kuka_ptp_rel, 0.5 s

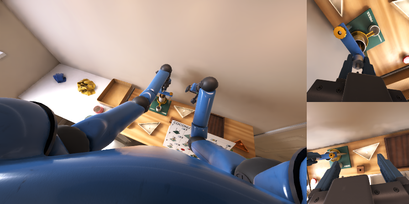R joints -1 15 120 0 -110 15, 553 -207 367, 42 0 -91, -22 -97 -11, 94. L joints -20 44 50 0 -94 -124, 641 9 245, 0 0 -100, -58 82 0, 27. Torso joints 833. Base. Camera 96 11 962, 49 8 -87, 15 -99 0

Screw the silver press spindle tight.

R: PTP_REL {A1 -0.07, A2 0.03, A3 -0.07, A4 -0.05, A5 0.02, A6 0.04}
L: PTP_REL {A1 -0.05, A2 0.09, A3 -0.19, A4 -0.08, A5 0.05, A6 -7.63}
L: GRIP(41.8)
